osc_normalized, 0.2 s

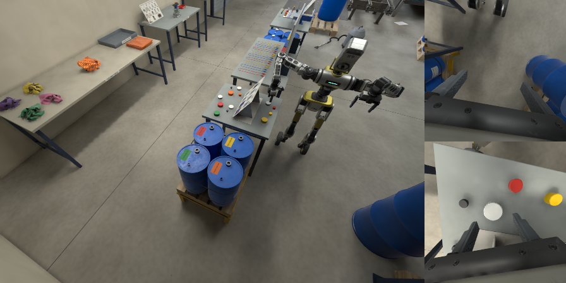R 249 -468 82, 0 0 -100, 91 40 0, 70. L 468 168 386, 0 0 -100, 0 100 0, 110. Base. Camera 1792 -395 1257, -54 -25 -80, -43 90 1

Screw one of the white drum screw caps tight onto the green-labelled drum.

[0.000, 0.000, 0.000, 0.000, 0.000, 0.000, -0.28, 0.000, 0.000, 0.000, 0.000, 0.000, 0.000, -1.00, -0.069, 0.000, 0.003]
